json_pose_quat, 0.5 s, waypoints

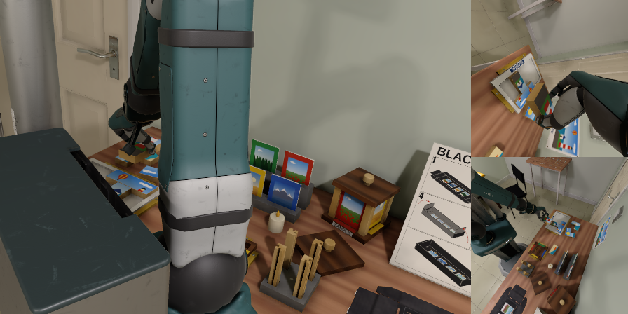R 203 448 215, 51 19 -84, -34 94 0, 27, tips 13 17 124, 15 74 125, 6 45 63. Base. Camera -171 -316 664, 57 67 -48, 79 -60 11
{"arm": {"position": [0.203, 0.448, 0.215], "rotation": [0.279, -0.165, 0.945, 0.049], "gripper": 0.027, "thumb": [0.013, 0.017, 0.124], "index": [0.015, 0.074, 0.125], "middle": [0.006, 0.045, 0.063]}, "base": [0.000, 0.000, 0.000]}

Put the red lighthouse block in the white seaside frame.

{"arm": {"position": [0.202, 0.468, 0.189], "rotation": [0.279, -0.171, 0.943, 0.053], "gripper": 0.012, "thumb": [0.014, 0.031, 0.122], "index": [0.016, 0.061, 0.123]}, "base": [0.000, 0.000, -0.001]}
